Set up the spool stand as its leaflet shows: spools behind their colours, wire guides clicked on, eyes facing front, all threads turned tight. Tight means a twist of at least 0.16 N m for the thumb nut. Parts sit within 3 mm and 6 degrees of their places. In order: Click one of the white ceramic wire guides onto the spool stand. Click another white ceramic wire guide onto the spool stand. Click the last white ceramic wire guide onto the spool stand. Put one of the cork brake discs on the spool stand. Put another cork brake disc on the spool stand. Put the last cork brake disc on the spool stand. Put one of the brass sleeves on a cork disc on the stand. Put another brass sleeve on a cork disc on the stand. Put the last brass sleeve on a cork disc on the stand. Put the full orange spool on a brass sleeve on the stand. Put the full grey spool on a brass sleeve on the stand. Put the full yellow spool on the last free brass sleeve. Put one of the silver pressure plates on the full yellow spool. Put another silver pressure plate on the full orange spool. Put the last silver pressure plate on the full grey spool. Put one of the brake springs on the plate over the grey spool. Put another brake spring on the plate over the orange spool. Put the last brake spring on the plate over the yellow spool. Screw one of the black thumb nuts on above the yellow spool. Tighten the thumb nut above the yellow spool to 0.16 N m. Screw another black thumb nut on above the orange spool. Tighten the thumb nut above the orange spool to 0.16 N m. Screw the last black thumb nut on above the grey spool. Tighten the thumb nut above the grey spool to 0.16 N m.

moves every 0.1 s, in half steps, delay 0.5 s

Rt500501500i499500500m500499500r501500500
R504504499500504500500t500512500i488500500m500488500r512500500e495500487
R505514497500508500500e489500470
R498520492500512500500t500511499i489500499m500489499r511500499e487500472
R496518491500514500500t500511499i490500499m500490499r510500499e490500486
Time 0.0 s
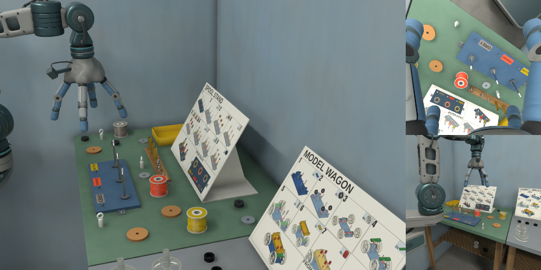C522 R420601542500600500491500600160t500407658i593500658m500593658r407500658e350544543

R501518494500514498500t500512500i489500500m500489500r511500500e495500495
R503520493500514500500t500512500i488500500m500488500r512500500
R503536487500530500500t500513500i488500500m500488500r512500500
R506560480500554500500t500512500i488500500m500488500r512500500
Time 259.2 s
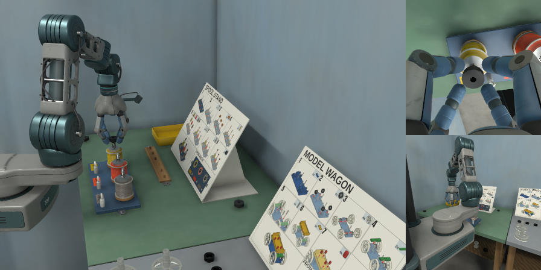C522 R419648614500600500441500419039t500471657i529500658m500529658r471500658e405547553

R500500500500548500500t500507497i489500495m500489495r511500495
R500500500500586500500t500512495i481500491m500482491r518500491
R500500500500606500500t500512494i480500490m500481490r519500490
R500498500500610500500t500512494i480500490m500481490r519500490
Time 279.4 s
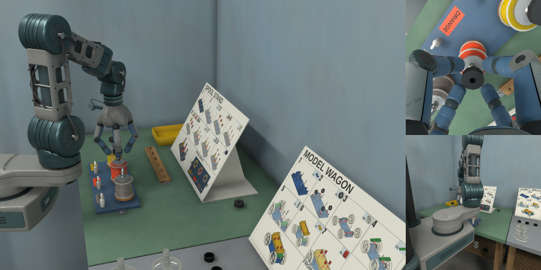C522 R428648586500600500594500534039t500471657i529500657m500529657r471500657e401544531

R500500500500384500500
R500500500500384500500
R500500500500384500500
R500500500500386500500
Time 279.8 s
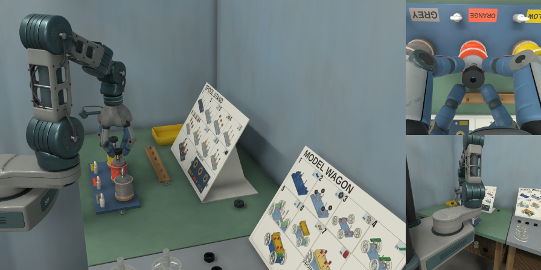C522 R428648586500600500536500593039t500471657i529500657m500529657r471500657e402544531

R500500498500386500500
R500500500500384500500
R500500500500384500500
R500500500502384500500
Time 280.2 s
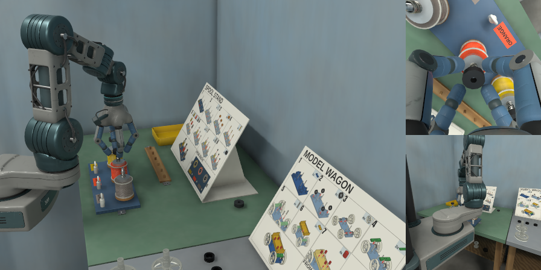C522 R428648586500600500453500588039t500471657i529500657m500529657r471500657e402544531

R500498500502392500500
R500498500500432500500
R500500500500474498500
hold
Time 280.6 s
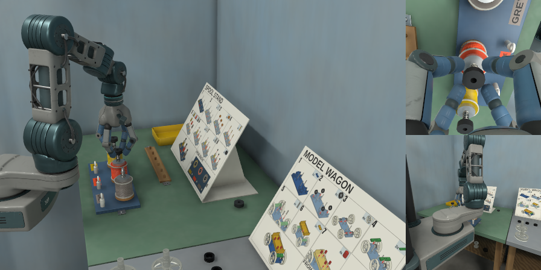C522 R428648586499600500403499523039t500471657i529500657m500529657r471500657e403545531

hold
Rt500504500i496500500m500496500r505500500
R500500500500502500500
R500500500500504500500t500504500i496500500m500496500r505500500
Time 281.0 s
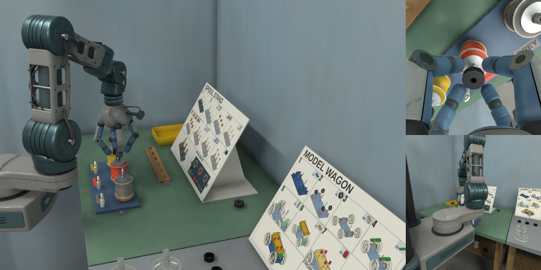C522 R428648586499600500407499462039t500471657i529500657m500529657r471500657e403545530

R500500500500514500500t500504500i496500500m500496500r504500500
R500500500500554500500t500502499i497500499m500498499r503500499
R500500500500596500500t500505497i491500496m500491496r510500495
R500500500500616500500t500509496i485500493m500485493r516500492
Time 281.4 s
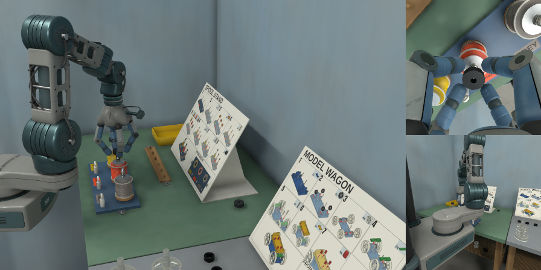C522 R428648586500600500408500462036t500473657i527500657m500527657r473500657e403545530

R500500500500620500500t500512495i481500491m500481491r520500490
R500498500500620500500t500512494i479500489m500480489r521500489
R500498500500620500500t500512494i479500489m500479489r522500489
R500498500500620500500
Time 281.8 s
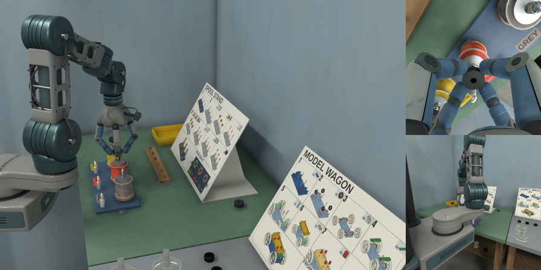C522 R428648586500600500401500488030t500476657i524500657m500525657r476500657e403545530

R500498500500620500500
R500498500500620500500e503500495
R500498500500620500500
R500498500502620500500
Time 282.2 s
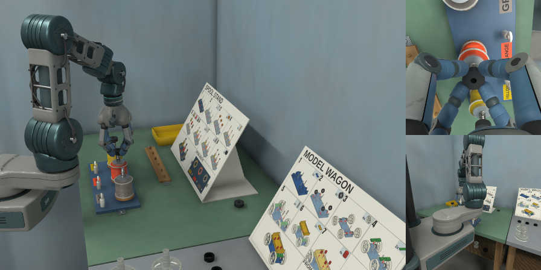C522 R428648586500600500427500568026t500478656i522500656m500523656r478500656e402545531

R500498500500622500500
R500498500500620500500
R500498500500620500500
R500498500502620500500
